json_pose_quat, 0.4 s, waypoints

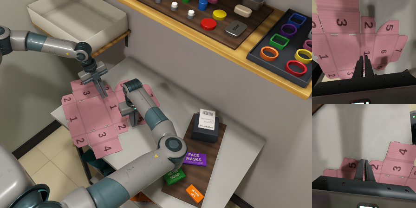R 636 -30 42, 0 -1 -100, -89 45 0, 6. L 645 181 89, 6 -32 -95, 94 -30 16, 6. Base. Camera 88 -530 1142, 51 35 -78, 62 -78 6
{"right": {"position": [0.636, -0.030, 0.042], "rotation": [0.001, 0.524, -0.852, 0.002], "gripper": 0.006}, "left": {"position": [0.645, 0.181, 0.089], "rotation": [0.151, 0.803, 0.573, -0.068], "gripper": 0.006}, "base": [0.000, 0.000, 0.000]}

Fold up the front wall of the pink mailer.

{"right": {"gripper": 0.008}, "left": {"position": [0.746, 0.241, 0.061], "rotation": [-0.021, 0.852, 0.515, 0.090], "gripper": 0.008}}
